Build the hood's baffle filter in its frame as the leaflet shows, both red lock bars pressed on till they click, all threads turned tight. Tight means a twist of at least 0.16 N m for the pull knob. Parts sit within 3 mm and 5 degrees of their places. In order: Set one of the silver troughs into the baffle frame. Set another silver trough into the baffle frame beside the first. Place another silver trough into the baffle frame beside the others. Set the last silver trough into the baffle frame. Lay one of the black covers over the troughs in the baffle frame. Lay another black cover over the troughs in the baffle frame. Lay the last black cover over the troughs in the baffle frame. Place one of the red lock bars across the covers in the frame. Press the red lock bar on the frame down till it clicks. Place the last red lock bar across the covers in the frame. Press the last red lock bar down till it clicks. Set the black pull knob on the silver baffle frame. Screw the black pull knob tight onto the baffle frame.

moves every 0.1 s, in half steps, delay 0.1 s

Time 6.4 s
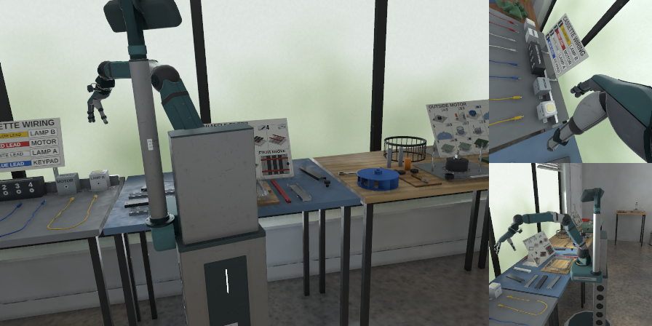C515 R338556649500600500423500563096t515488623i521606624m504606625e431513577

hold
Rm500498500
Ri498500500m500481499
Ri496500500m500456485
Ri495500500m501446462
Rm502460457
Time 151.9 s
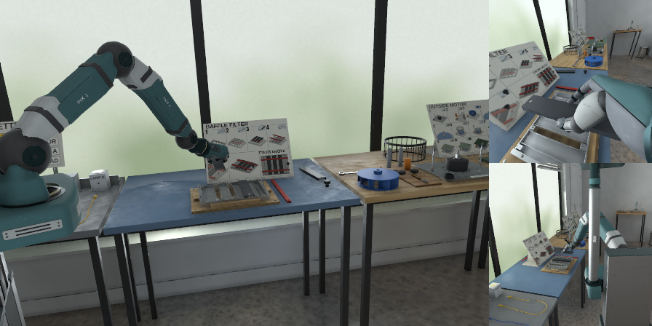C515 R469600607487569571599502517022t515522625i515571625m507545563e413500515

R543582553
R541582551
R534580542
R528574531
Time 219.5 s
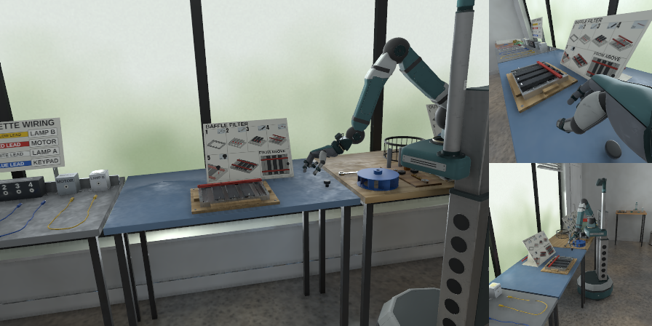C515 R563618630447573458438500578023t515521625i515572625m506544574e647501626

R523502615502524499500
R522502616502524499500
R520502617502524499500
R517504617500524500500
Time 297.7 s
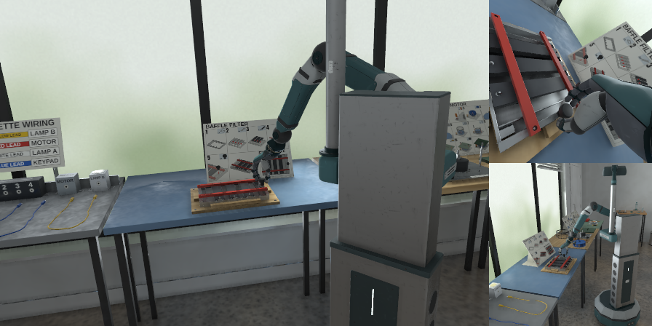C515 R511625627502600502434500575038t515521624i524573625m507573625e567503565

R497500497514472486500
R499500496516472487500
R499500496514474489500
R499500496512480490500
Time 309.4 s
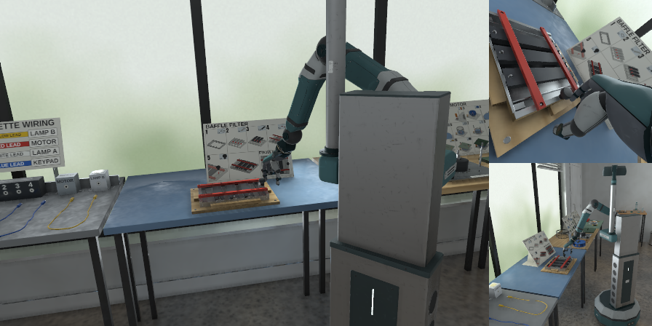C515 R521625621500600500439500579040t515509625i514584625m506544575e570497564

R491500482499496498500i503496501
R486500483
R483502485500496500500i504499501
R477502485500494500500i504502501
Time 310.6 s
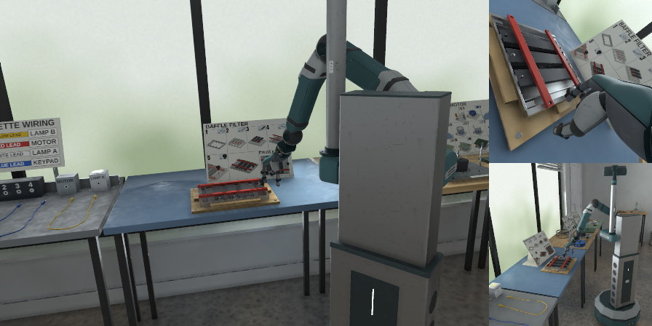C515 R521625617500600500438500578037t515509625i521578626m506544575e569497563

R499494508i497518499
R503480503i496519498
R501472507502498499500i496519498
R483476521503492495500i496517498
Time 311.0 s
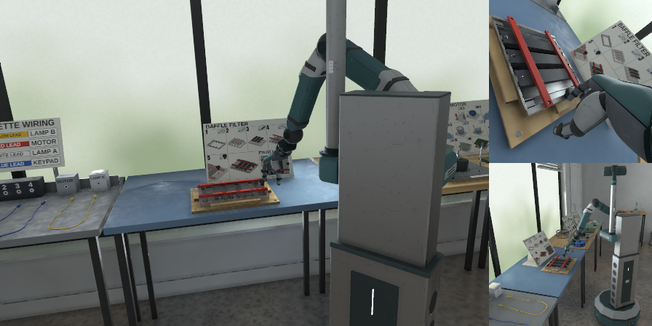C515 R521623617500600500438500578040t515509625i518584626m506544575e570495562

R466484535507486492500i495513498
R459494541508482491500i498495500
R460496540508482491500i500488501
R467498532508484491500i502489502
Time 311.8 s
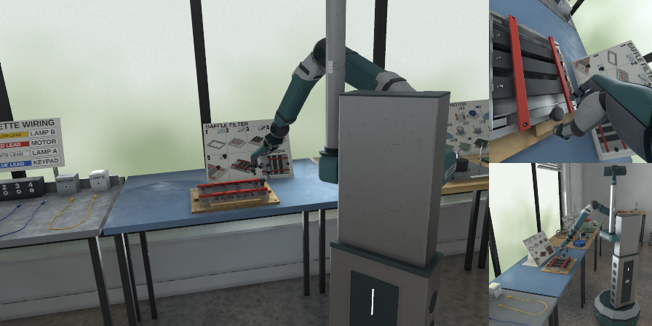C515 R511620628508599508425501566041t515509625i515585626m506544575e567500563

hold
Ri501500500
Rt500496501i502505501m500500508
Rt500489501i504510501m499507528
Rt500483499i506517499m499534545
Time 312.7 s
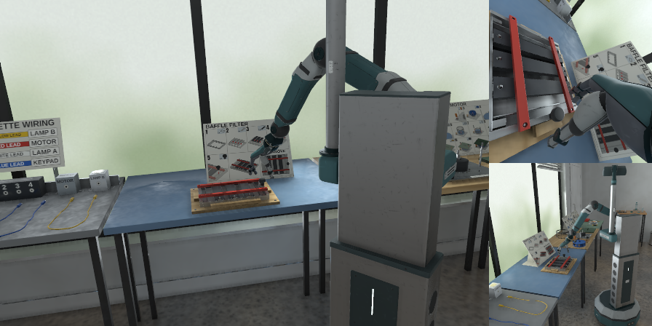C515 R511620628508599509425500566096t515489623i524605625m506596627e567500563

hold
hold
hold
R502502499503496497500t500517501i500488501m500488500
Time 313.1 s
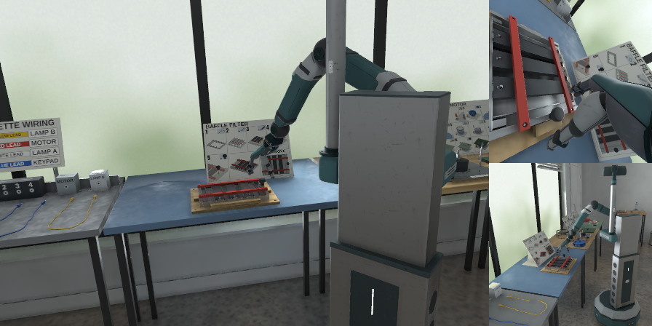C515 R511620628508599509425500566096t515488623i524606624m506606625e567500563

R502506496505490496500
R501508494506488495500t500515501i500488500m500488500
R501506494506488495500t500513500i500489500m500488500
R501506494506488495500t500514500i500488500m500488500
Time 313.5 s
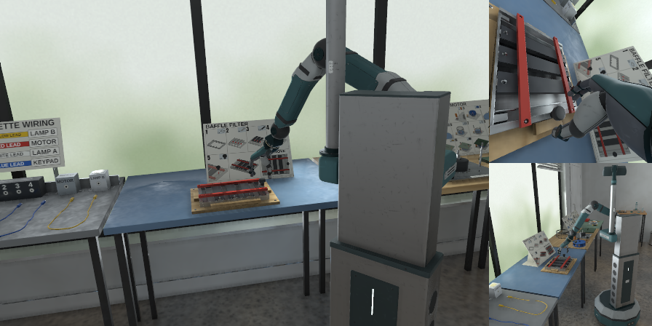C515 R511621628510599514420500560067t515508625i524589625m506590625e567500563

R501506494506488495500t500513500i500488500m500488500
R501508494506490495500t500503500i500489500m500488500
R502508496505490496500t500502500i500495500m500495500
R500506497505494496500t500502500i500495500m500495500
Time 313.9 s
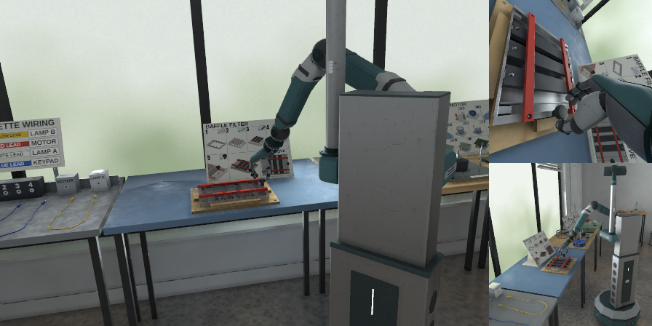C515 R511622627513597519416501554043t515518624i524576626m506576625e566501563

R500506497504496499500
R500506500t500503499i500497499m500497499
R500506500t501512498i499493499m500493498
R500504500t500501500i500501500m500499500
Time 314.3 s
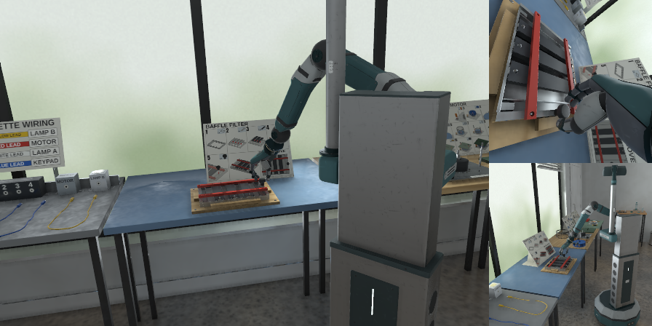C515 R511624627513597521415500553033t516523624i524571625m506571624e566502564

R500504500i500502501m500502501
R500504500t499494501m500503501
R500506500t500497500i500501500
R502506499t500499500
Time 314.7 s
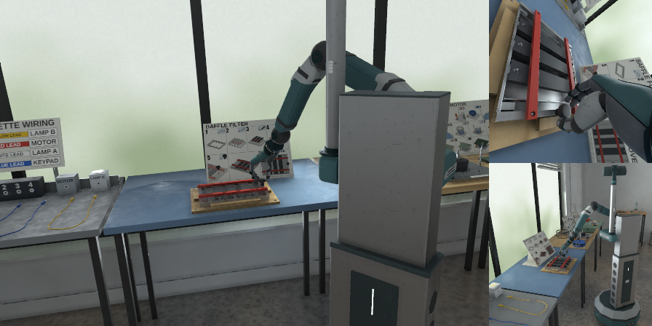C515 R511624627513597521415500553037t515521624i524573626m506573625e566502564

R502506499
hold
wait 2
Rt500505500i500495500m500495500
hold
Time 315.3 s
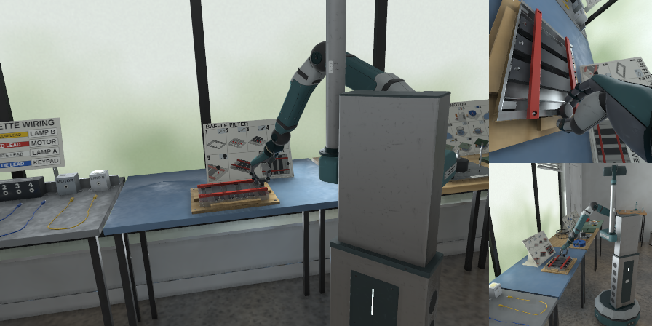C515 R511625627513597521415500553037t515521624i524573625m506573625e565503564

Ri500495500m500495500
Rt500504500i500495500m500495500
Ri500495500m500495500
Rt500501500i500499500m500495500
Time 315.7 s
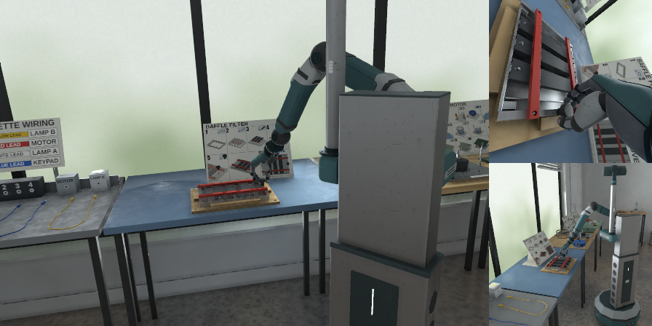C515 R511625627513597521415500553025t515526624i524566626m506565626e565503564

Rt500506499i499497499m500497499
Rt502519494i498491497m500492496
Rt502524492i498488496m500490495
Rt502522493
R500498500497502500500t502522493i499487497m499489496
R500498500494508502500
R501498502491514508500
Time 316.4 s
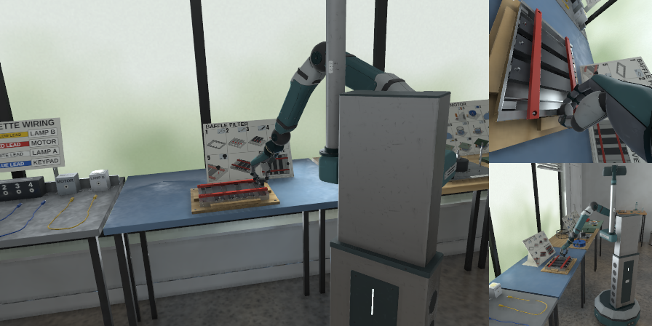C515 R511625627513597519416501554022t515528624i524565625m506564625e565503564

R503500503488520510500
R503500503486526511500
R503498503484528513500t505526491i497487496m500488495
R504500505484530513500t507529489i497486495m500486494
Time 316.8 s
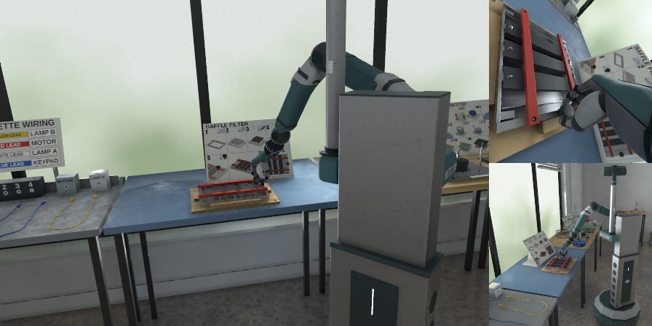C515 R511625627508599509425500566021t512528624i524564626m506564625e566503565

R505500503486530514500t508532487i497485494m500485493
R505500503487530516500t509533487m499485493
R505500503487530516500
R505500503488530517500t511532487
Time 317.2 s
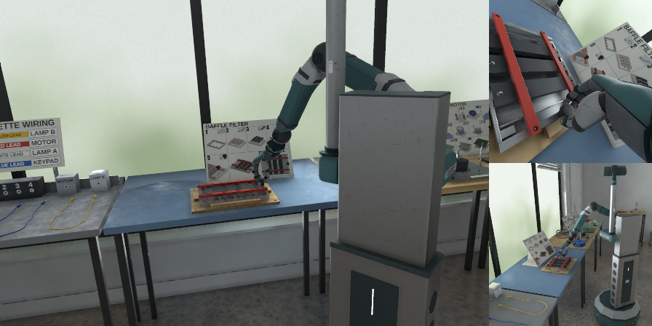C515 R511625627499600500438500578020t511528624i524563625m507564625e567503565

R507500502488530517500
R507500502489528519500
R507500502491526518500
R504500502493522513500t513532487i497485494
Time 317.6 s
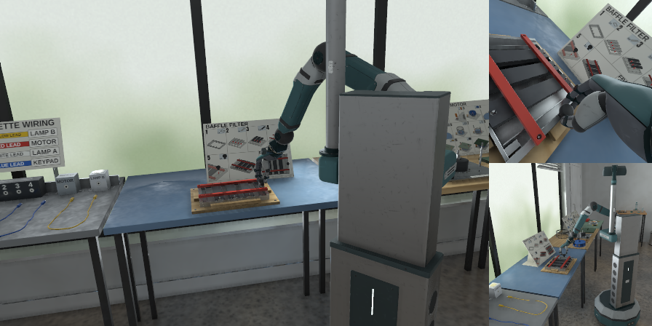C515 R511625627487599493455500589020t510529624i524563625m506564624e567503566

R504502502495516509500
R503502500498510507500
hold
Rt515532487i497484494
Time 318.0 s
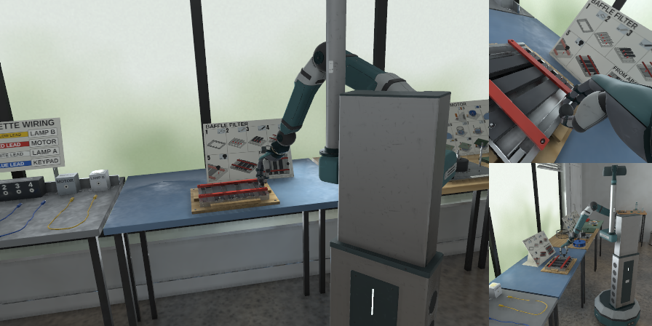C515 R512625627478597492465500594020t510529623i524563625m506564624e568503566

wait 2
Rt508517495i498492497m500492497
Rt499500500i499500500m500499500
Rt500498500i500502500m500502500
Rt500496500i500504500m500504500
Rt502492500i500509500m500509500
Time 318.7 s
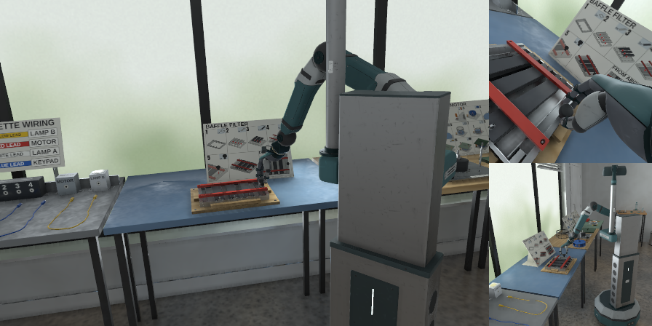C515 R512625627478597492465500594025t510526624i525566625m506567625e568503566

Rt504492500i499509500m500509500
Rt504496500i499505500m500504500
Ri499501500
R500498500500498497500t502501501
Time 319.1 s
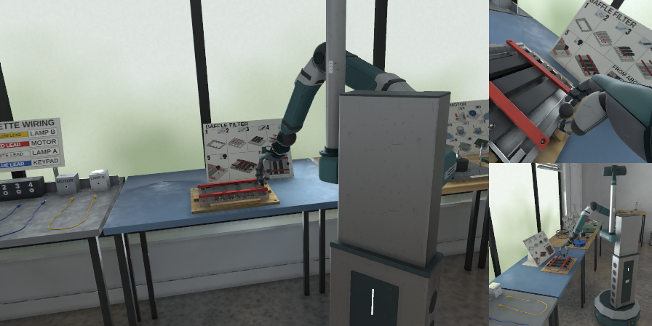C515 R512626627477597492465500594039t514520624i524574625m506574625e568503566

R500498500502492493500
R497498500504486489500
R497500500507480487500
R496500498509474482500
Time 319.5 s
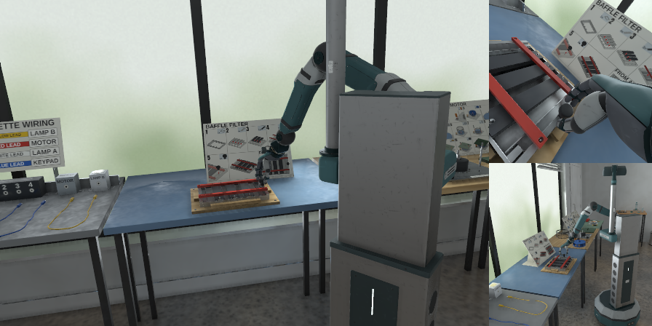C515 R512625627485599492457500590038t515520625i524573625m506573625e568503566

R496498498511472481500
R497498497512472483500
R497498497512472483500
R497500497512470483500
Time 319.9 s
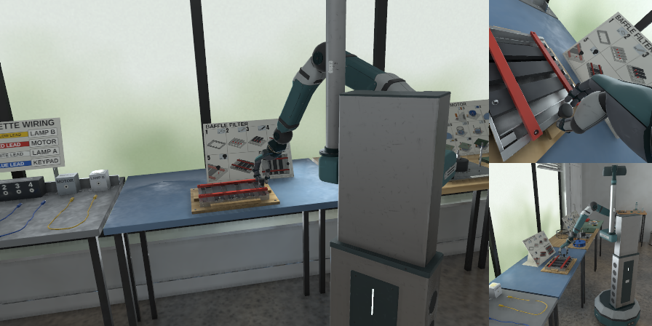C515 R512625627497600498442500581038t515520625i524573625m506573625e567503566

R497500497513470484500
R497500497514472486500
R497500497516472487500
R496500495516472487500
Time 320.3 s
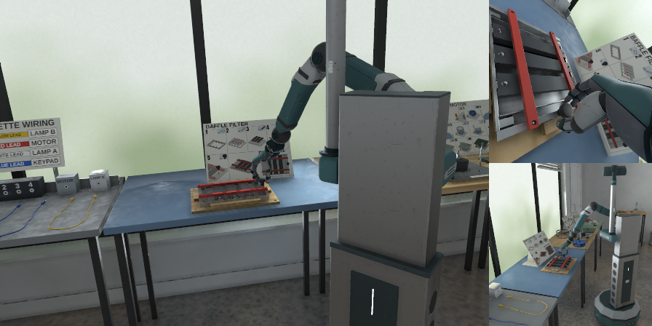C515 R511625627508599509424500565038t515520625i524573625m506573625e566503565

R498500494514476489500
R499500496511480491500
R500500497508486494500
R499500498505492496500
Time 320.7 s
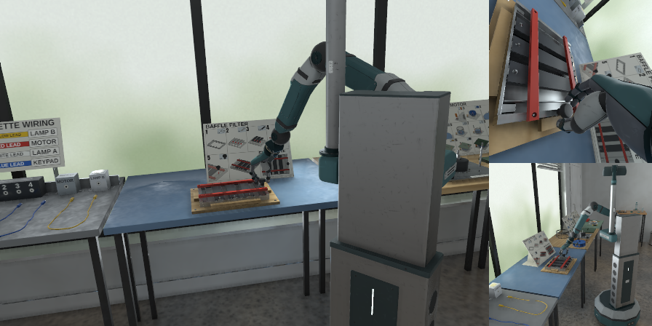C515 R511625627513597519416501554038t515520625i524573625m506573625e565503564

R500500500
hold
hold
Rt500506500i500495500m500496501
hold
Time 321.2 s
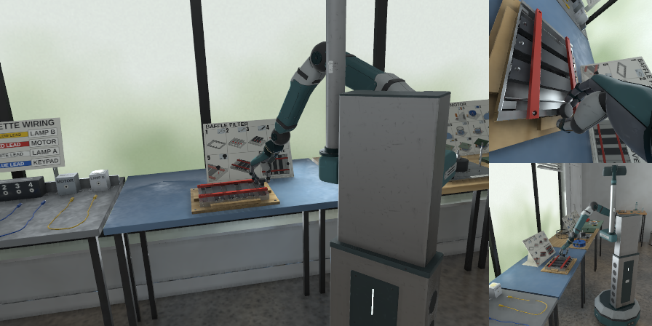C515 R511625627513597520415501553036t515522625i524572625m506573625e565503564

Rt500506500i500495500m500496500
Rt500505500i500495500m500494500
Rt500501500i500495500
Ri500499500m500495500
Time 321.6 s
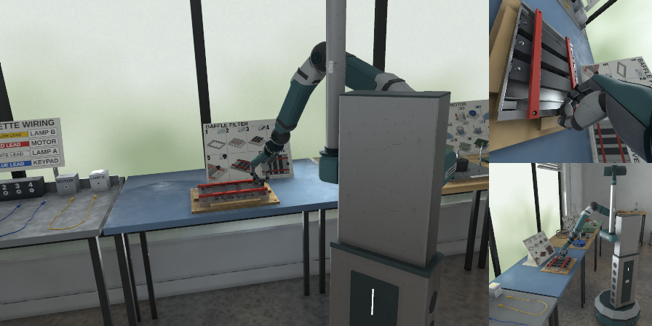C515 R511625627513597520415501553025t515526625i524566626m506566626e565503564

Rt500502499i500498499m500499499
Rt501515496i499493498m500495498
Rt503527491i498487496m500489495
hold
R500498500498502501500
R500498500495508504500
R501498502491514508500
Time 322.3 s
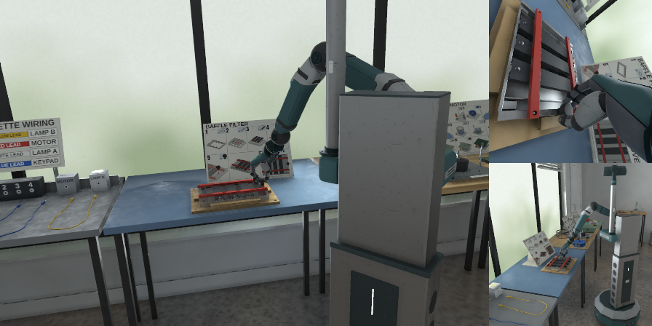C515 R511625627513597519416501554022t515529624i524566625m507565625e565503564

R501498502488520510500t503524492
R503498503486526511500t504525491i498487496m499488495
R504498505484528513500t505529489i498486495m499487494
R504498505486530514500t507532487i498485495m499485494
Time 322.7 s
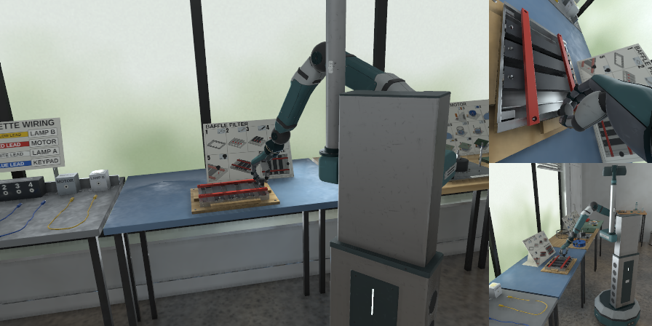C515 R511625627509599510423500564021t513529624i524565625m507565625e566503565

R504498505486530514500t508533487i497484495m499485494
R504498505487530516500
R505498503487530516500t511533487
R505500503488530517500
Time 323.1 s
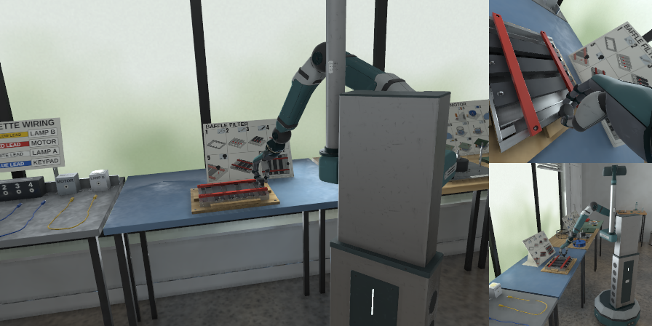C515 R511625627498600498440500580020t509529624i525563625m506565625e567503565

R505500503489530519500t514533486m500484493
R507500502489528519500
R507500502490526516500t516533486m499484493
R507500502493522513500
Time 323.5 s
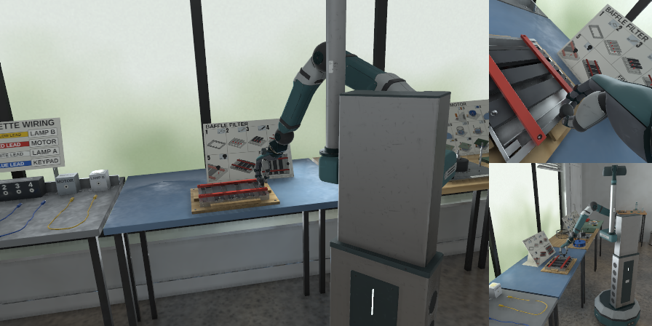C515 R511625627485599493457500590019t507530623i525563625m507565625e568503566

R504502502496516511500t518532486i497485494m498483493
R504502502498510507500
hold
hold
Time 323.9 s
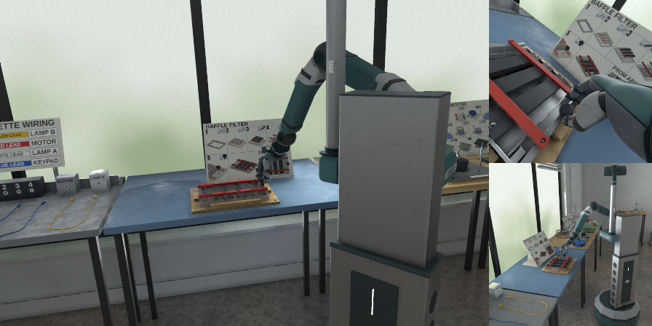C515 R512625627478597492465500594019t509531623i526564625m506565625e568503566

Rt518532486i495483493
hold
Rt510517495i497491497m500491497
Rt499500500i501499500m500500501
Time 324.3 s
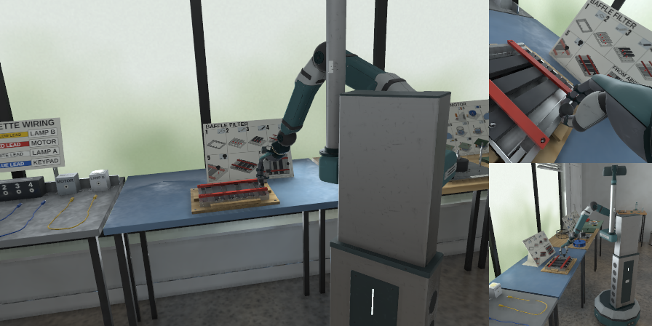C515 R512625627478597492465500594020t509530624i525565626m506565625e568503566

Rt499498500i501501500m500503500
Rt500497500i501504500m500505500
Rt503491500i500509500m500510500
Rt505491500i499508499m500508500
Rt505494500i498504499m500502500
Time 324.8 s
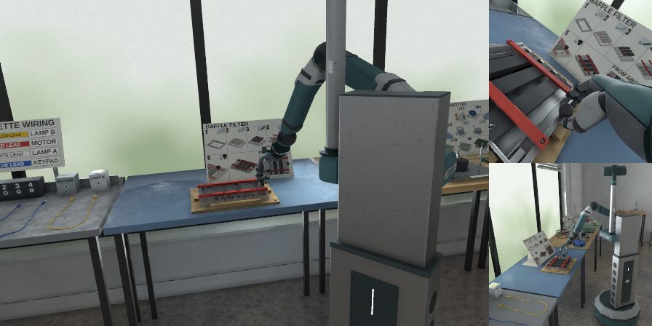C515 R512626627478597492465500594030t509525624i526569626m506571625e568503566

Rt504499500i499501500
R500498500500498497500
R499498498502492493500
R497498500504486489500i499499500
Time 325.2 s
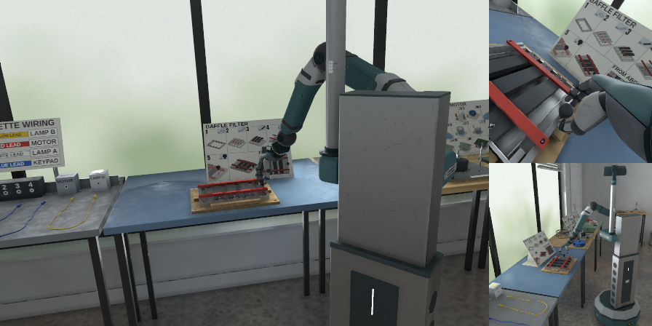C515 R512625627479597491464500593038t514520624i525574625m506573625e568503566

R497500500507480487500
R496500498509474482500
R496498498511472481500
R497498497512472483500
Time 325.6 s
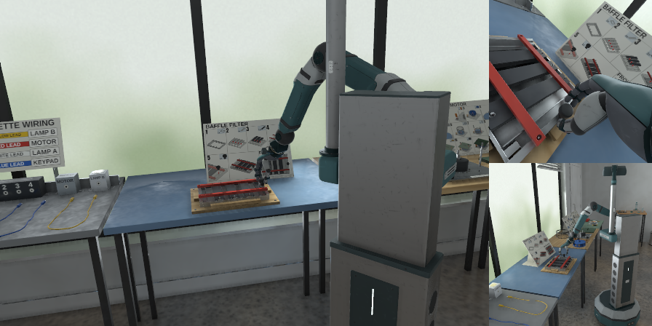C515 R512625627490599494450500587038t515520624i524573625m506573625e567503566

R497500497512472483500
R497500497512472483500
R497500497513470484500
R497498497514470486500
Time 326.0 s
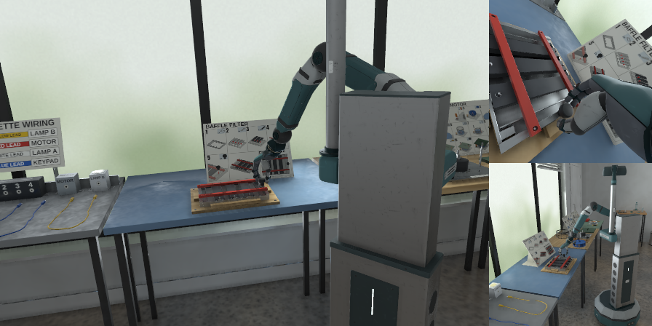C515 R512625627503600502434501575038t515520624i524573625m506573625e566503565

R496500495516472487500
R496500495516474487500
R499502496514476489500
R500500497511480491500
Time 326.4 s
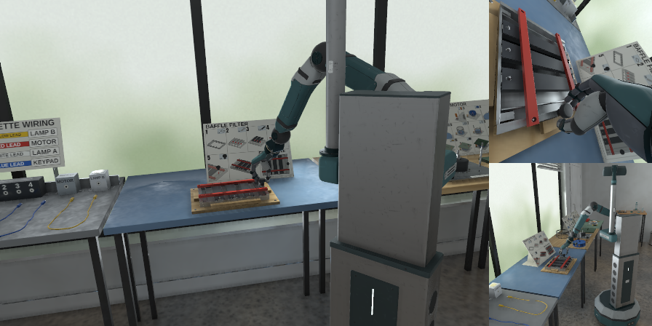C515 R511625627511598514420500560038t515520624i524573625m506573625e566503564

R500500497508486494500
R499500498505492496500
R499500498
hold
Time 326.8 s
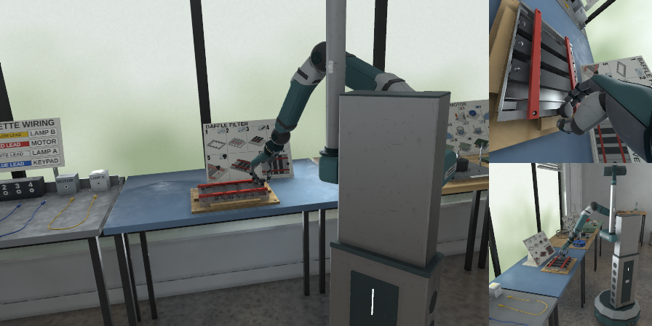C515 R511625627513597520415501553038t515520624i524573625m506573625e565503564

hold
Rt500504500i500495500m500496500
hold
Rt500503501i500495500m500496500
Rt500503501i500495500m500496500
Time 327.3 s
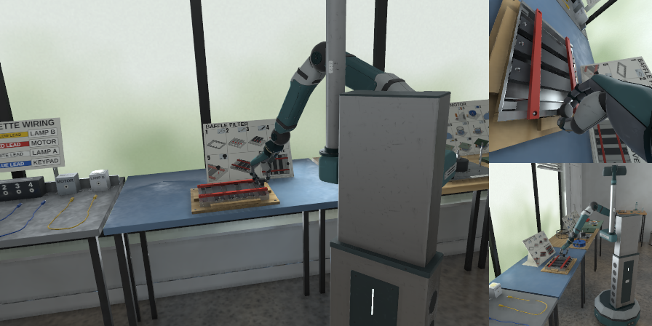C515 R511625627513597520415501553030t515524624i524568625m506569625e565503564

Rt500503500i500495500m500496500
Rt500505500i501500500m500496500
Rt500505500i500501500m500496500
Rt501507499i499495499m500498499
Rt502520493i498487496m500491496
Rt503527490i498483495m500487494
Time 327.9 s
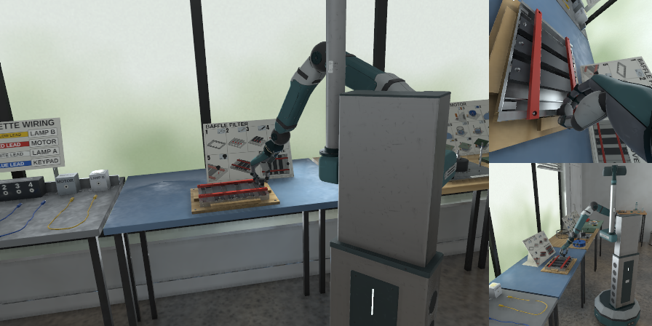C515 R511625627513597520415501553023t515527625i524566626m506565625e565503564

hold
R500500500497504503500t503527490i498484495m499487495
R501500502494510505500t503529489i497483494m499486494
R501498502489518509500t504532487i497482494m499485494
R503498503486524511500
